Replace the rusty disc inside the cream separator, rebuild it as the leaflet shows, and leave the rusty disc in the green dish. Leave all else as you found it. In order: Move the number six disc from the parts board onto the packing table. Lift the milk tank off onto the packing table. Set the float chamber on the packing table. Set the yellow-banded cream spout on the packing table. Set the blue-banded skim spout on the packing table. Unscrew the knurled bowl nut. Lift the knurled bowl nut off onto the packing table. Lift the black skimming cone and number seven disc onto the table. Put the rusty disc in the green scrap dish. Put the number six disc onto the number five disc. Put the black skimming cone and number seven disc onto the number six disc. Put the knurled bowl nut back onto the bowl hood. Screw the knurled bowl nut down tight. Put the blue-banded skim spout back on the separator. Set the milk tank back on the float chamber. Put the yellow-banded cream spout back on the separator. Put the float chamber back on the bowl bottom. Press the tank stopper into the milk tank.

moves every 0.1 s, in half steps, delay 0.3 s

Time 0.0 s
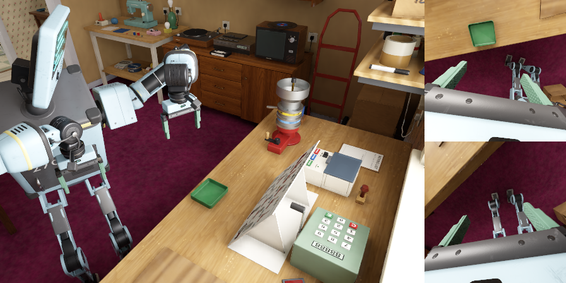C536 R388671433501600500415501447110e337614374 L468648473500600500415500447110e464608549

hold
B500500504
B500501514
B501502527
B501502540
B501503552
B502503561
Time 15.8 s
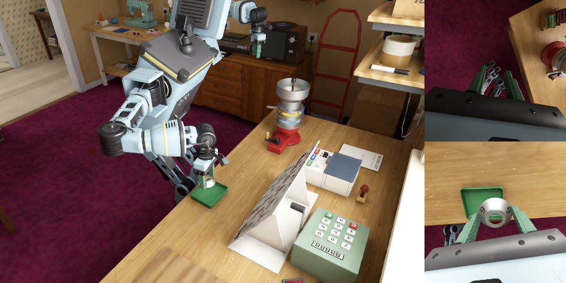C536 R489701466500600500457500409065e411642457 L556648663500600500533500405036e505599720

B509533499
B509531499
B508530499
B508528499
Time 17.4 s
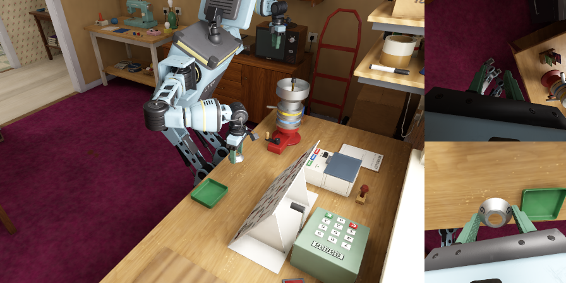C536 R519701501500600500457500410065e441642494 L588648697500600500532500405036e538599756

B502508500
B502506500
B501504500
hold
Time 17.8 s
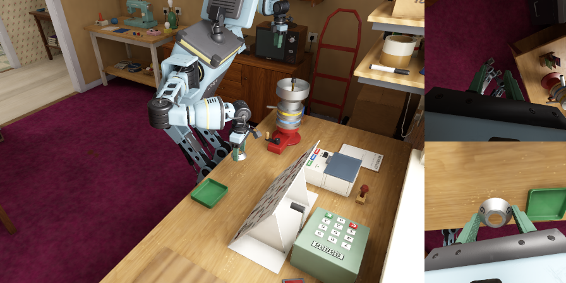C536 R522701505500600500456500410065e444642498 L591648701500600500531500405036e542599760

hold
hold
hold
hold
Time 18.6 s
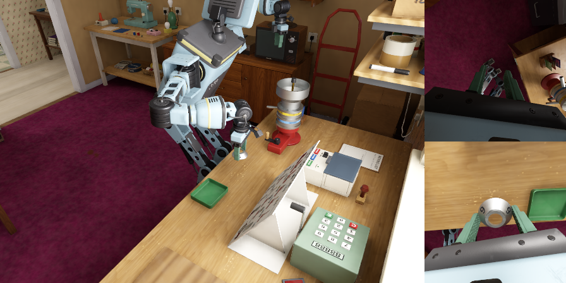C536 R523701506500600500458500409065e446642499 L592648702500600500531500405036e543599761

R526498587502406501500
R526510592502404501500e557498494
R526520592500402500500e561498496
R525528589500402500500e568506499
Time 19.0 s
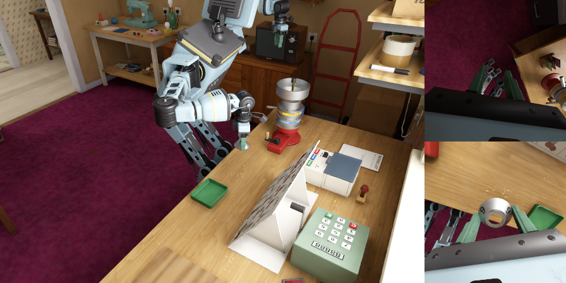C536 R526695518500600500511500401065e450642499 L592648702500600500531500405036e543599761

R523538588502402501500e570512500
R522544586502402501500e573516503
R523548579503402499500e574520510
R520556574503402499500e574526516
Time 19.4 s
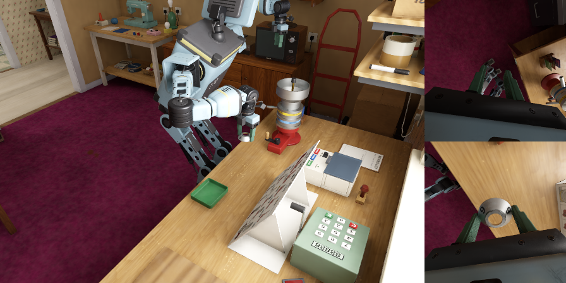C536 R532700538499600499575500434065e464642498 L592648702500600500531500405036e543598761

R517568566502402501500e570534519
R515574556502404501500e561534520
R509574539501412498500e541530516
R506566522501426498500
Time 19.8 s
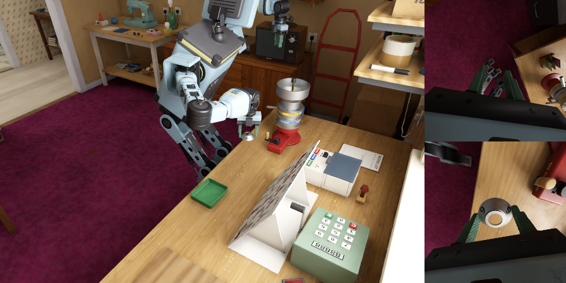C536 R536712556499600500600501503065e480646500 L592648702500600500531500405036e543599761

R503550508500454500500
R501534503500480500515
R500516500
hold
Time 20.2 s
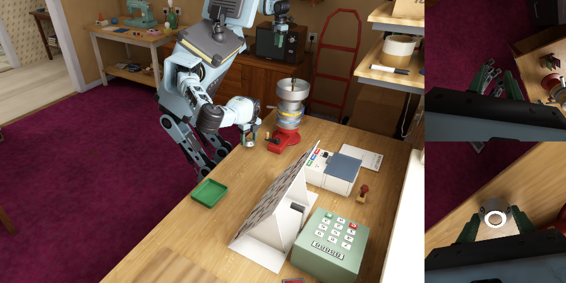C536 R538727563499600500581501559065e491653504 L592648702500600500531500405036e543599761

R500500500500500500500
hold
hold
R500476500
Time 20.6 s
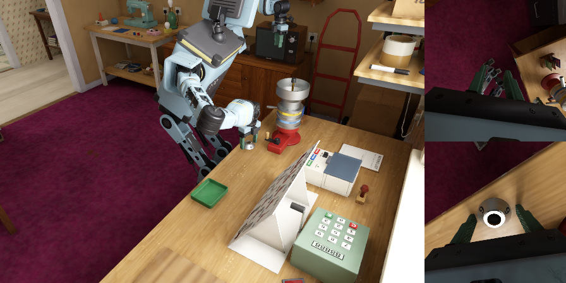C536 R538730563500600500578500563080e492655505 L592648702500600500531500405036e543599761

R499452497
R493430482
R485420463
R476422444
R470432428502500501500
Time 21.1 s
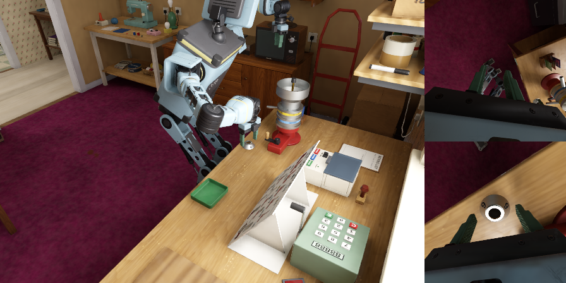C536 R538723563500600500578500563080e491653504 L592648702500600500531500405036e543599761

R468442419
R465450413e404472489
R464462413
R466472418
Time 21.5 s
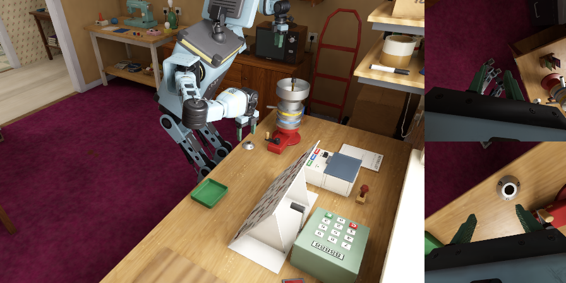C536 R533707549500600500578500563080e477645499 L592648702500600500531500405036e543599761

R475490437
R484506461
R493508482
hold
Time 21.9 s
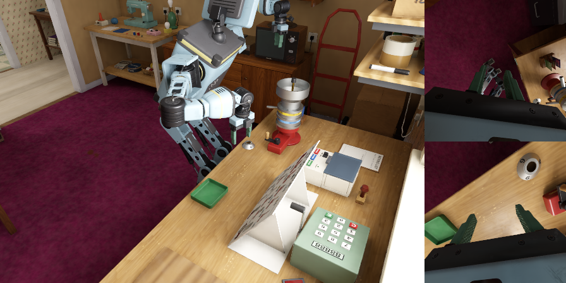C536 R525699531500600500578500563080e456641498 L592648702500600500531500405036e543599761

hold
hold
hold
hold
L499498502498502499500
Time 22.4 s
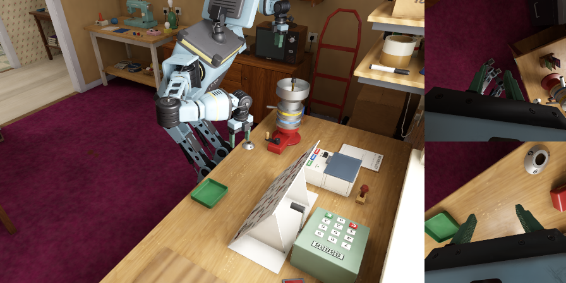C536 R524701527500600500578500563080e452641498 L592648702500600500531500405036e543599761

L497496501
L496496500498504499500
L496494500498506499500
L497492503497506497500
L494492504497506497500
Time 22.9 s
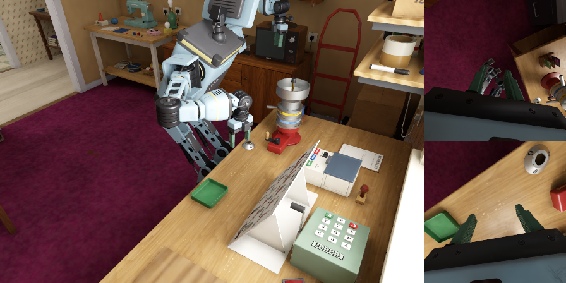C536 R524701527500600500578500563080e452641498 L591647702501600499530499405036e542599762

L492490503495508496500
L492488503495510496500e487508510
L492488503495512496500e487508510
L490488502495512496500e489514510
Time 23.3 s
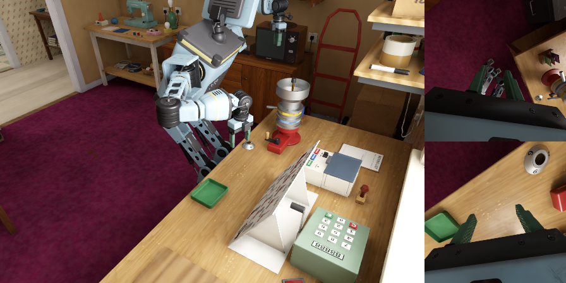C536 R524701527500600500578500563080e452641498 L590646703503600497526496403036e541601763

R500502500 L490488502493512495500e488520512
L488488503493514495500e487520514
L488486503494516493500
L488486503494518493500
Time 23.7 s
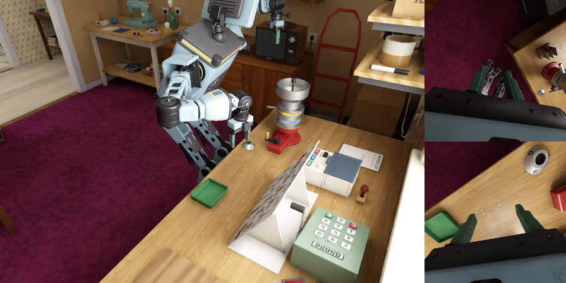C536 R524701527500600500578500563080e452641498 L588643703506600492517491402036e538604766

L486486503494518493500
L484484502493520491500
L484484502493522491500
L484484502493522491500
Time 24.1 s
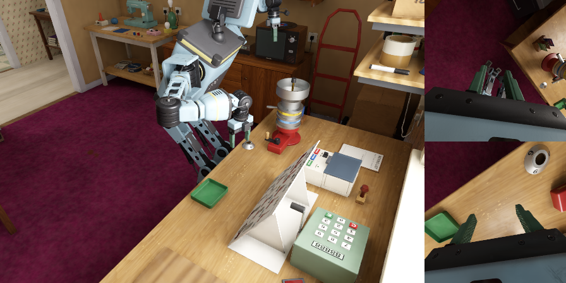C536 R524701527500600500578500563080e452641498 L585640704509599487504486401036e536609769

L483484499494524489500e497534512
L483486499495526487500e500536511
L483486499495526487500e501534509
L481484498497528486500e503530508
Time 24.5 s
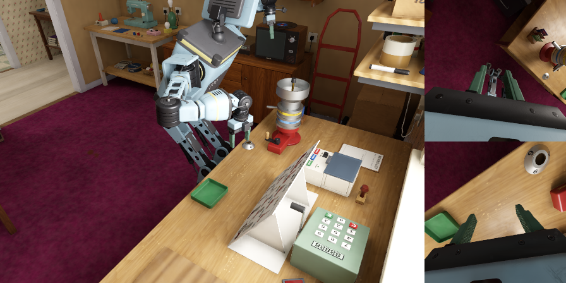C536 R524701527500600500578500563080e452641498 L582636704514597479486481403036e533615772

L481484498498530484500e506532507
L481484498498530484500e510536507
L479484498499530482500e511534505
L479484498500530480500e512532503
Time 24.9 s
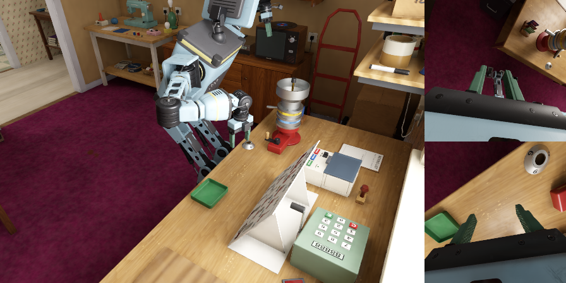C536 R524701527500600500578500563080e452641498 L578633704520594473464481408036e534623774

L479486498500532480500e513530501
L480486496502534479500e517528501
L480486496503532477500e520526498
L480484496504532476500e521522496
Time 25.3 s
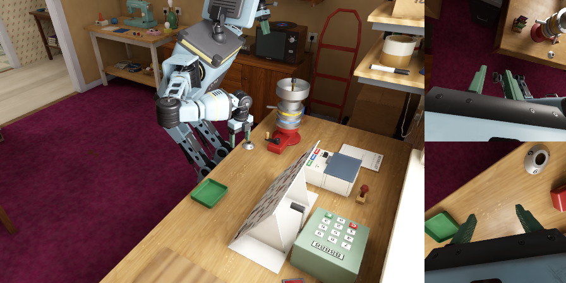C536 R524701527500600500578500563080e452642498 L573629704526591467442487419036e536630775

L479484498507532475500e524520495
L479486498509532473500e524516495
L479486498509532473500e523510492
L479484498512532472500e522506494
